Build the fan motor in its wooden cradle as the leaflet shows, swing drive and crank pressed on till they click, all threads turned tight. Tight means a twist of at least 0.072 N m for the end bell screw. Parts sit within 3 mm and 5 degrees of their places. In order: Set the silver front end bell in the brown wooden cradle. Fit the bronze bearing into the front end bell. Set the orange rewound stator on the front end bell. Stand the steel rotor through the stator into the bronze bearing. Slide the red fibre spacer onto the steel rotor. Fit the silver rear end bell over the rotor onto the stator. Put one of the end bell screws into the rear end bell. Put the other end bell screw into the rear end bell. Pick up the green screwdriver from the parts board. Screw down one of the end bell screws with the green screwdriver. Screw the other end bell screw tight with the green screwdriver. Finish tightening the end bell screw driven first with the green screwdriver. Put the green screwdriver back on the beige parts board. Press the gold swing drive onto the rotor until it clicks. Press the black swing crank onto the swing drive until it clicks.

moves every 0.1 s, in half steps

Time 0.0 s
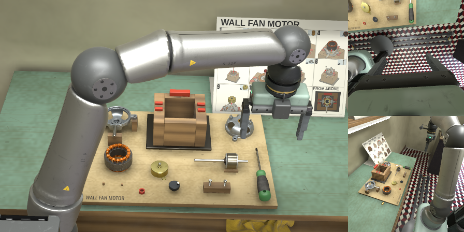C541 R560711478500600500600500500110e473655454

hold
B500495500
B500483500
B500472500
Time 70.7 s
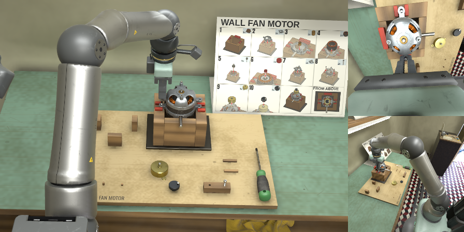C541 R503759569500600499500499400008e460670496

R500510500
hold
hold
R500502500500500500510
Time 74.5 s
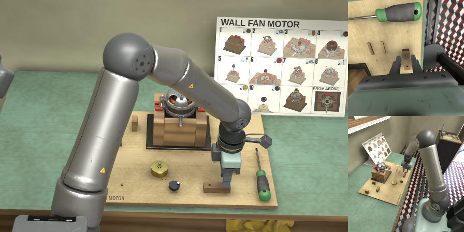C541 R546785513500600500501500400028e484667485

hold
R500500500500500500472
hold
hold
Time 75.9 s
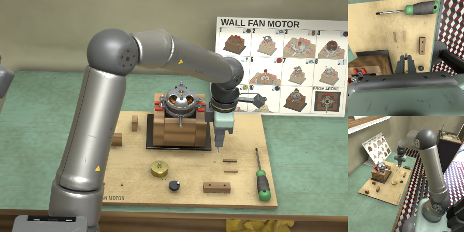C541 R540766533500600499501499400008e476665484

R475452589
R475450589
R474452590
R472452588
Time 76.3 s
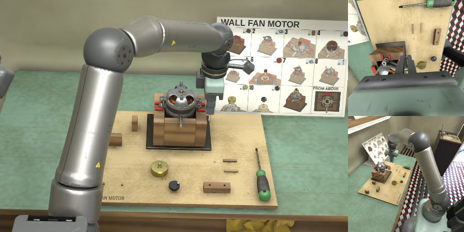C541 R534755553500600499500499400008e474668491

R474454587
R478460576
R482474559
R488494536
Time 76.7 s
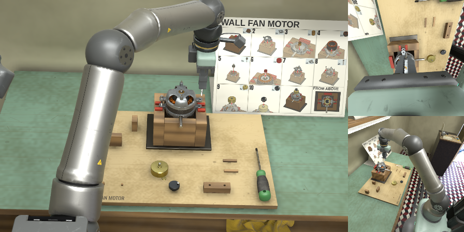C541 R530747568500600500500500400008e474674498

R495514519
R499518508
R500514500
R499506498
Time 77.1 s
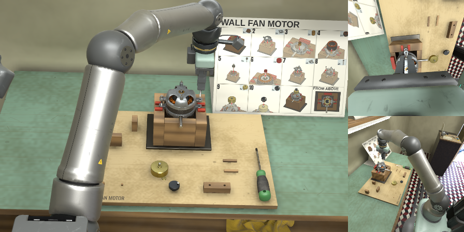C541 R529750569500600500500500400008e474676500

hold
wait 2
R502504499
R500508500
R500512500
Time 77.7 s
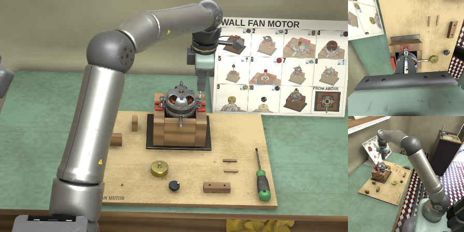C541 R529751569500600500500500400008e474676500

R500514500
R500512500
R500508500
hold
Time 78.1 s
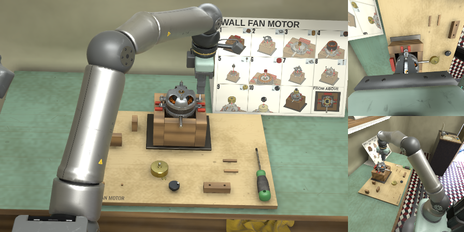C541 R529754569500600500500500400008e474676500

hold
hold
R500512500
R500522500
